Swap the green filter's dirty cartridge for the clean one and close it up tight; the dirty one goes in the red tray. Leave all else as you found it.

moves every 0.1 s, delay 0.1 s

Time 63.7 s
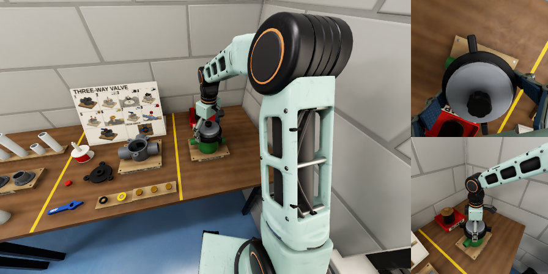C545 R502622378500600500426500433131e527515302

R502501499500555500500
R502501499500555500500
R502501499500555500500
R502501499500555500500
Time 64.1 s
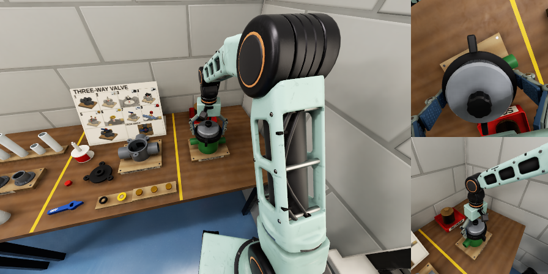C545 R502622378500600500401500510131e523515301

R502501499500555500500
R502501500500555500500
R502501500500555500500
R502501500500555500500
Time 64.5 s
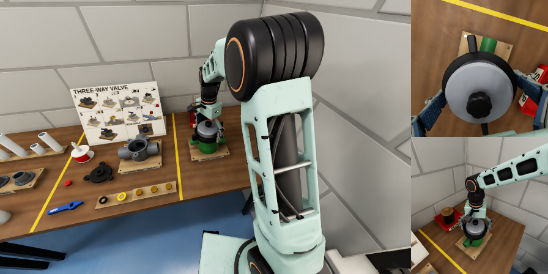C545 R502622378500600500441500581131e518515300

R502501500500555500500
R502501500500554500500
R502501500500555499500
R502501500500555499500
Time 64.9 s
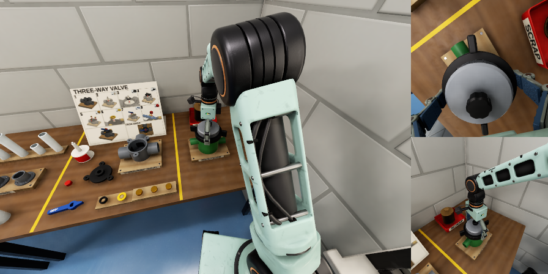C545 R502622378500600500520500598131e513516299

R502501500500555500500
R502500500500553500500
R502500500500542499500
R502500500500530499500
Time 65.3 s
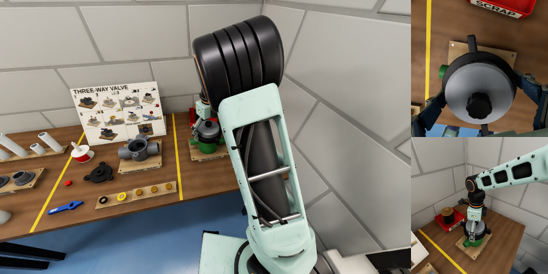C545 R502622378500600500585500553131e507517297

R502500501500518500500
hold
hold
hold
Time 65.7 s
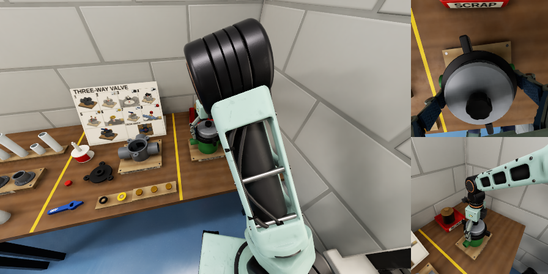C545 R502623378500600500594500534132e506518297

R501499502501507500515
hold
hold
hold
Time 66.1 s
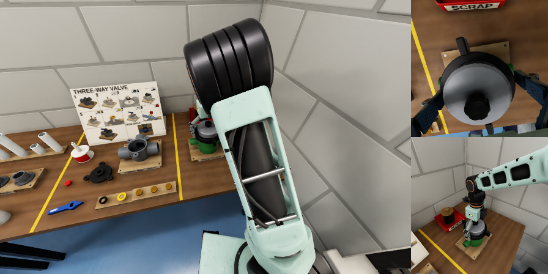C545 R502623378500600500595500531138e505517297

R500494500
R500485499
R499474499501500501500
R499466500503498502500
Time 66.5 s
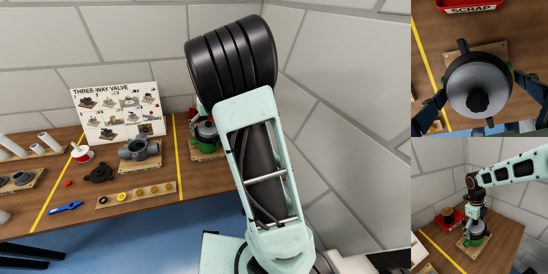C545 R502618378500600501596500528138e506517296

R500463500506495503500
R500462500509491505500
R503463499512490506500
R510465498512490506500
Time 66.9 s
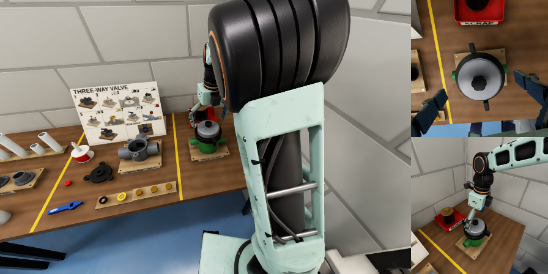C545 R502602378493599512593502538138e512510287

R518469496512489507500
R525475495512489507500
R530479494512490506500
R531483494512491506500
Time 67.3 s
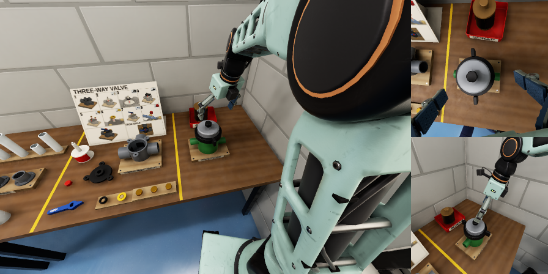C545 R511589376480594528585502553138e526502273

R529486494510491506500
R524490495508493505500
R515494497505496503500
R506498499502498501500
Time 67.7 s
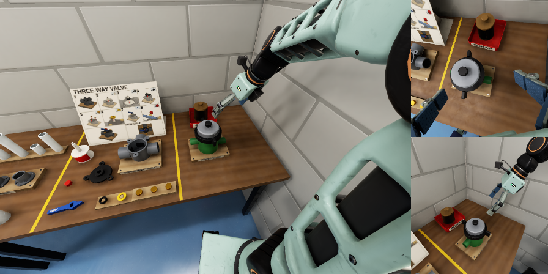C545 R522584374469587538578500562138e535500263

R501500500
hold
hold
hold
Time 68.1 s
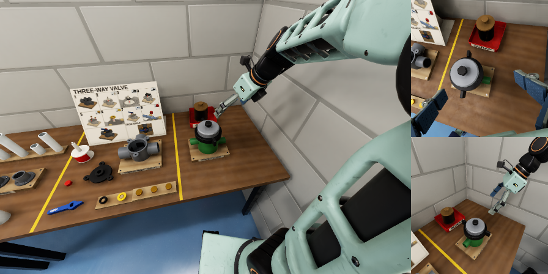C545 R523583374468587539577500563138e536500262

hold
hold
hold
hold
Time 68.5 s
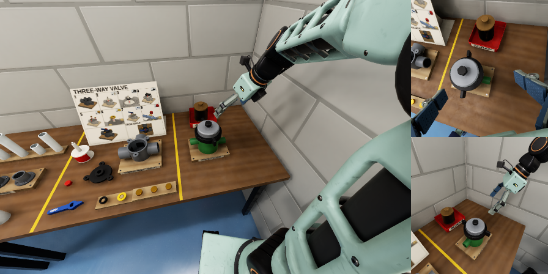C545 R523583374468587539577500563138e536500262

hold
hold
hold
hold
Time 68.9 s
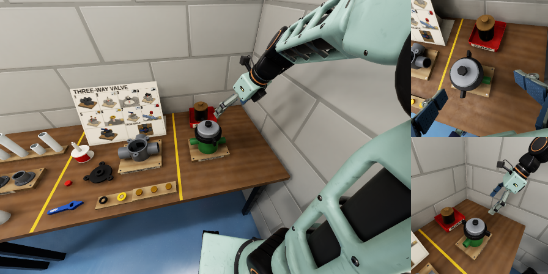C545 R523583374468587539577500563138e536500262

done
